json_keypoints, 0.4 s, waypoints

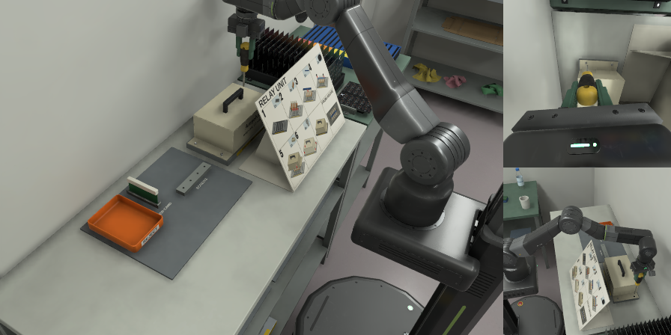R 725 -264 220, -1 1 -100, -99 -13 1, 31. Base. Camera 74 901 934, 34 -66 -68, -87 -50 5
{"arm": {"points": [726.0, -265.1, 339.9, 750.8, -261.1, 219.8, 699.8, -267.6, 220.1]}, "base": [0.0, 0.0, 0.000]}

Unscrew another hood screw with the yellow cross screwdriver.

{"arm": {"points": [729.3, -264.5, 340.7, 749.6, -264.9, 220.5, 707.6, -264.2, 220.8]}}
